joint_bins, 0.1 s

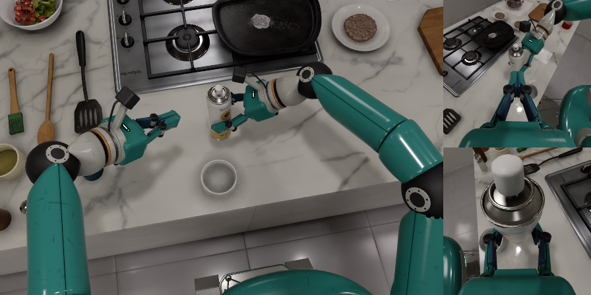R joints -17 40 78 37 52 -77, 573 82 156, 10 78 -61, 96 -23 -14, 51. L joints 7 5 91 38 63 101, 515 184 297, 44 -72 -53, -84 -54 5, 0. Torso joints 503. Camera 200 142 954, 35 -6 -94, -17 -98 0

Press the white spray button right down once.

128 128 128 130 130 117 110 122 135 119 123 131 129 1 128
